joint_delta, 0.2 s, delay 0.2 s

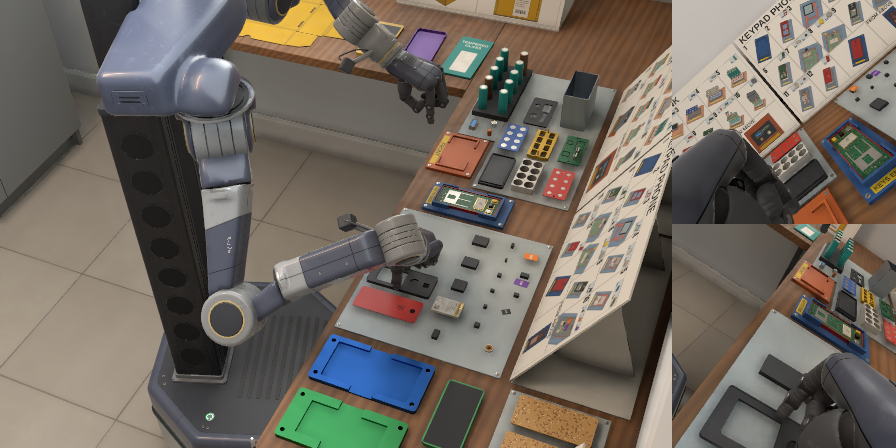R joints 76 38 -72 104 76 -97 -50, 371 -214 785, -13 5 -99, 32 95 1, 22, tips 15 19 125, 15 68 126, 7 44 67, -10 40 60, -21 39 54. L joints 69 75 -104 135 27 -53 56, 411 115 879, 28 -14 -95, -85 42 -31, 0, tips 21 -44 81, 17 -47 124, 6 -44 74, -10 -40 66, -22 -38 59. Torso joints 480. Base. Camera 439 -1351 1992, -11 72 -69, 99 10 -6

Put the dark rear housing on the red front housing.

R477525530516527485535485t500510499i501491498m500500496r500501497l500501497 Lt500500500i499499501m500500500r500500501l500500500
